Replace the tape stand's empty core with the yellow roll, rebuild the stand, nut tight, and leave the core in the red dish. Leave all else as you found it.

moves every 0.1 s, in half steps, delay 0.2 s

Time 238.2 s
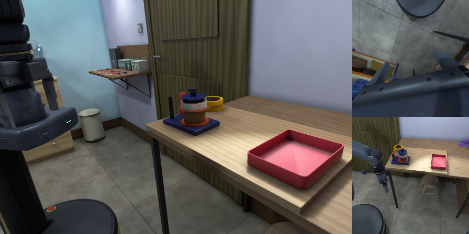C520 R410540372500600500527500596110e364435427

hold
B502498502
B506493508
B512486517
B518478526
B524472533
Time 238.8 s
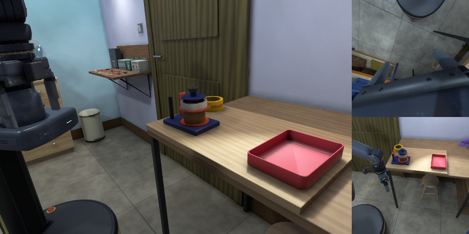C520 R412540371500600500525500597110e365435426

B529467540
B534462546
B538458552
B541455556
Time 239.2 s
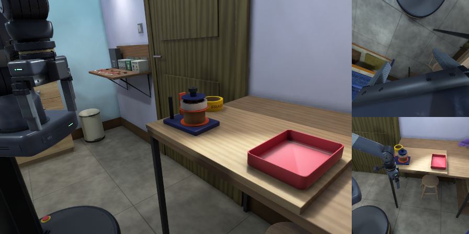C520 R428540365500600500515500599110e375435416

R500500500 B543452559
B545450561
B546450563
B546450562
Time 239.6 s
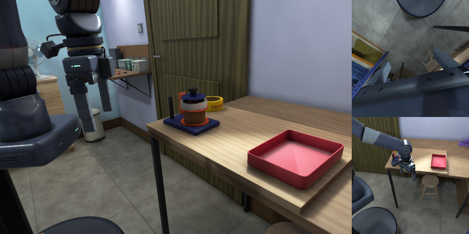C520 R456540359500600500497500600110e393435400

B544452560
B543453558
B540456554
B536460550
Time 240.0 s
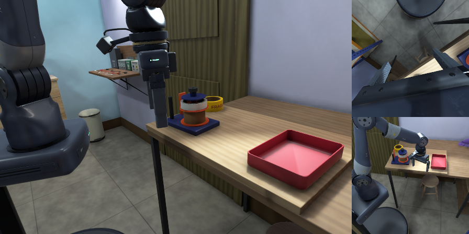C520 R486540358500600500478500598110e417435387

B531465544
B526470537
R498498502 B521475529
B516481522
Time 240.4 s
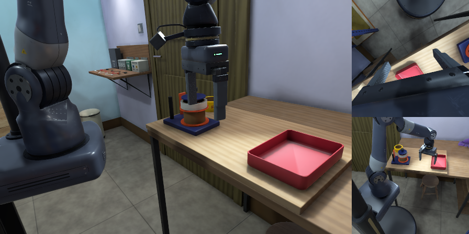C520 R509540362500600500464500593110e438435380

B510489514
B504496506
hold
hold
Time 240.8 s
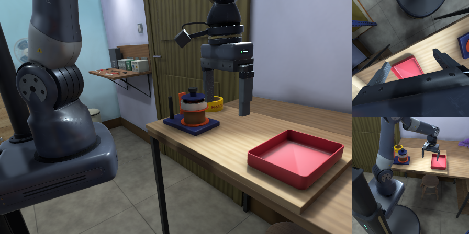C520 R519540364500600500459500591110e448435378

hold
hold
R497494514500502500500
R494490529500504500500
R491482553500506500500
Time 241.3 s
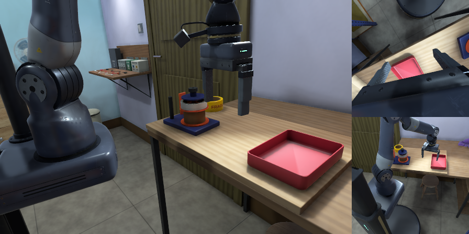C520 R518540364500600500459500591110e448435378

R486476575502508500500
R483474588502510500500
R484472597500510500500
R485474599500510500500
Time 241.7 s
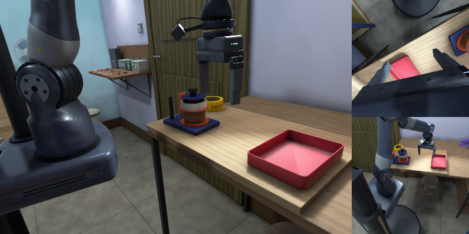C520 R517536376500600500463500593110e444434381

R483478599502510500500
R483480601502508500500
R483482601500508500500
R483486601502510500500
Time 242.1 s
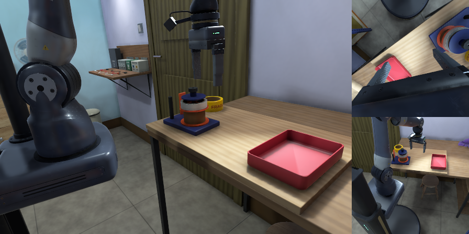C520 R513530400500600500471500596110e438432387

R484488597502510500500
R485490591502510500500
R487494583502510500500
R490496567502508500500
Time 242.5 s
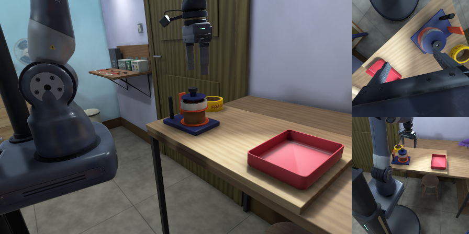C520 R509527420500600500477500597110e438433391

R492498556500508500500
R493498542500508500500
R494498527502506500500
R498498512
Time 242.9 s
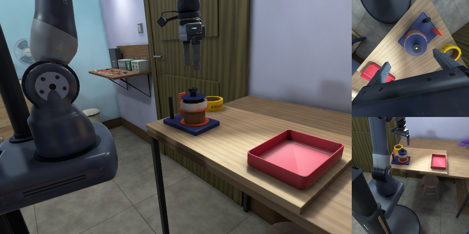C520 R507526436500600499484500599110e440434396

R500500502
hold
hold
hold
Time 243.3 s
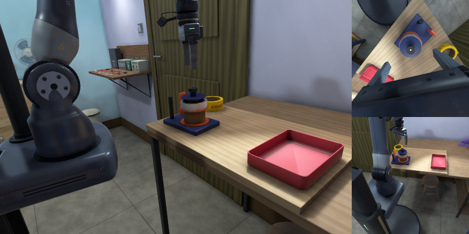C520 R506526440500600500487500599110e440434398

hold
R498498498
hold
R498498498
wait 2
R500504498500522500460
R502510498500548500460
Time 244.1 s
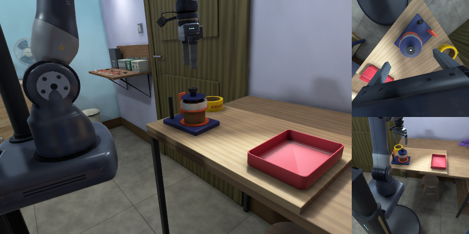C520 R506526440500600500487500599110e440434397

R502518498500572500460
R502526498500592500460
R504532499500602500460
R505534497500602500465
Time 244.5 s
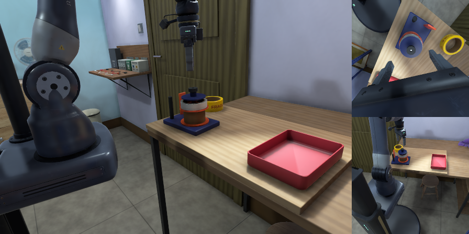C520 R506529440500600500529500596083e442435398

R505534497500602500500
R504534499500604500500
R504532501500602500500
R502528498500598498500
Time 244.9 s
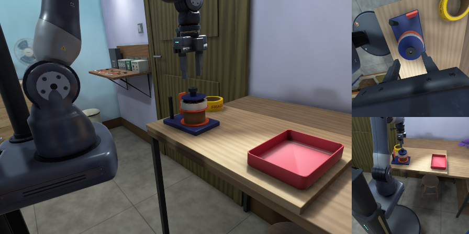C520 R507536439500600500583500556052e445436400

R500520498500580500500
R500512498500558500500
R502504498500532500500
R500500498500510500500
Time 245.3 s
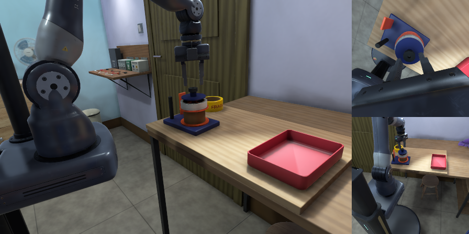C520 R508543439500600500599500483044e448437402

hold
R498500500
hold
R496500499
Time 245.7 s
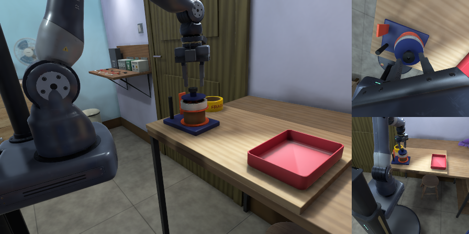C520 R508543439500600500597500474044e448437402

R494504501
R494512501
R498518500
R500518498
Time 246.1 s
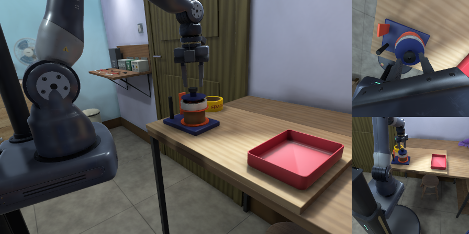C520 R508544440500600500597500474044e448437402

R500514498500502500500
R498508498
hold
hold
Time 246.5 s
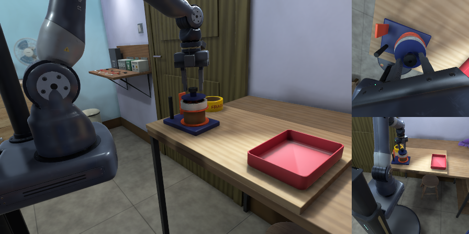C520 R508548440500600500596500474044e450438403

R500498498502500500460
R500498498502500500460
R498498498500500498462
hold
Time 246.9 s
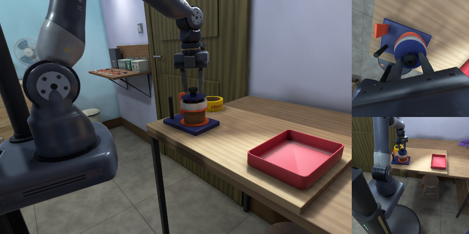C520 R507548440500600500596500474038e450438403

hold
hold
R500500498500454498500
R500504498500408498500
R500506498500392498500
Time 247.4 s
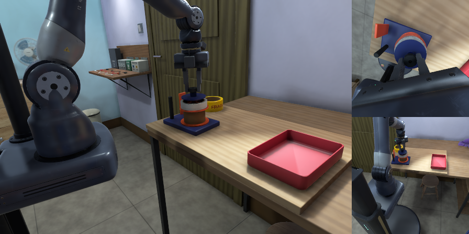C520 R507548440499600500596501474031e450438403

R500508498500392498500
R500510500500392498500
R500508500500392498500
R500506498500390498500
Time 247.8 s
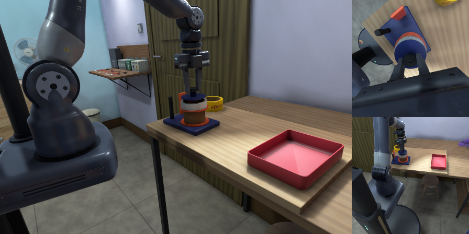C520 R507548440499600500588501547031e450438403

R498504498502390498500
R498502498502392498500
R498500498502392498500
R498498498502392498500
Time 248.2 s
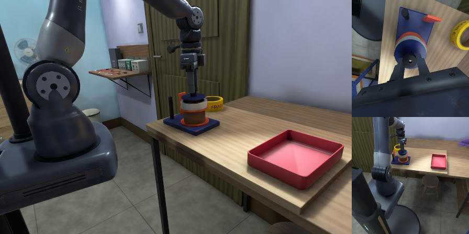C520 R507548440500600499526501597031e450438403

R498496498502392498500
R498496498502392500500
R498496498502390500500
R498496498502392500500
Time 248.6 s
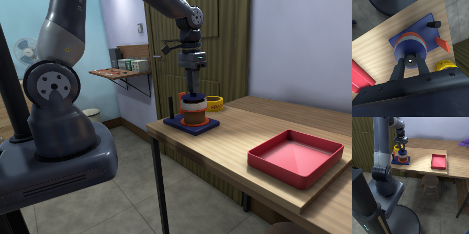C520 R507548440500600499447501585031e450438403

R498496498502392500500
R498494498502392500500
R498494498502392500500
R498494498500392500500
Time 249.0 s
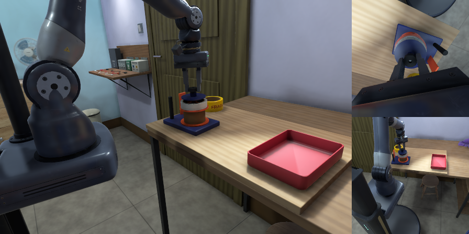C520 R507548440501600499402501518031e450438403

R500494498500392500500
R500494498500392502500
R500494498500392500500
R500494498500392500500
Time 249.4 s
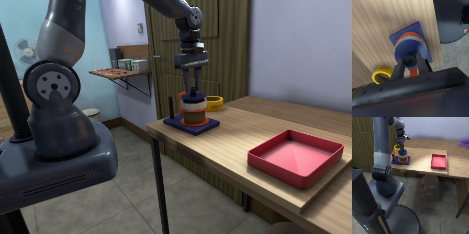C520 R507548440501600500420500440031e449438403

R500494498500392500500
R500494498500390500500
R500494498500398500500
R500494498498438500500
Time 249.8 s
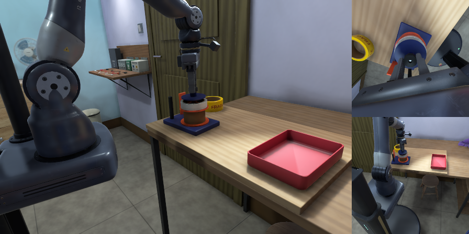C520 R507548440500600500500500400031e449438403

R500494498498478500500
hold
hold
R500494498500500500510
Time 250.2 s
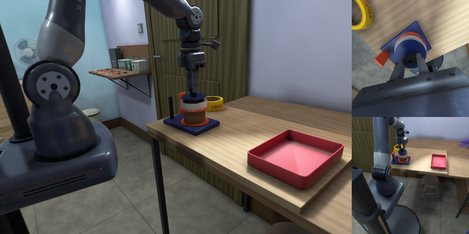C520 R507548440500600500537500407031e450438403

hold
R498496498
hold
R498500498498524500500
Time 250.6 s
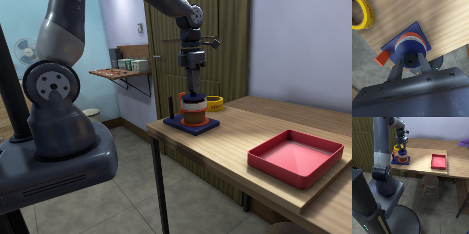C520 R508547440500600501537501407041e449438403

R498500498500568500500
R498500500500598500500
R498500498500604500500
R498500498500606500500
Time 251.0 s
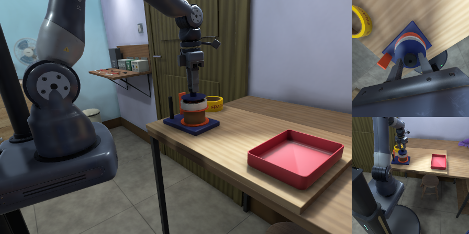C520 R507547440500600500505500400041e449438403

R498500498500608500500
R500500500500606500500
R500500500502606500500
R500498498502606500500
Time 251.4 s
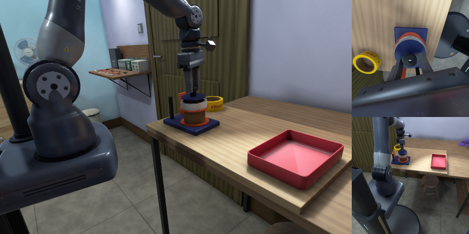C520 R507547440500600500439500421041e449438403

R498498498500606500500
R498500498500606500500
R498500498500606500500
R500498498502606500500
